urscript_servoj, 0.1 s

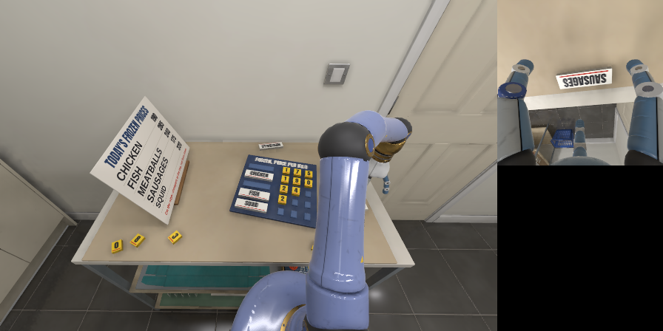R joints 0 47 -50 83 35 70 -16, 503 -267 80, -5 1 -100, 78 -63 -5, 142, tips 0 -82 147, 71 41 146, -71 41 147. Torso joints 505. Base. Camera 21 152 681, 70 1 -71, 1 -100 0
servoj([0.0001, 0.8161, -0.8701, 1.4518, 0.6128, 1.2154, -0.2725])
rq_move(0)
set_thumb([0.000, -0.082, 0.147])
set_index([0.071, 0.041, 0.146])
set_middle([-0.071, 0.041, 0.147])
set_torso([0.505])
set_base([0.000, 0.000, 0.0000])

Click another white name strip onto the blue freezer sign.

servoj([0.1114, 0.8525, -0.8109, 1.4057, 0.6340, 1.1610, -0.4480])
set_index([0.071, 0.041, 0.147])
set_base([0.000, 0.000, -0.0001])
